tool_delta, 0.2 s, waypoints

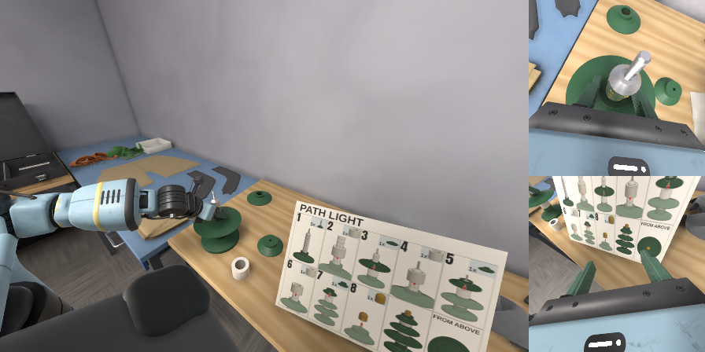R 310 385 38, -15 55 82, 98 0 18, 80. L -173 432 507, 34 71 62, 88 -1 -48, 54. Base. Head 43 29. Camera 1361, 0 48 88, 100 0 0

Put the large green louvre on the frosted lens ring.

R500500500500500500500 L494500505500500500495 B500501500 E497502
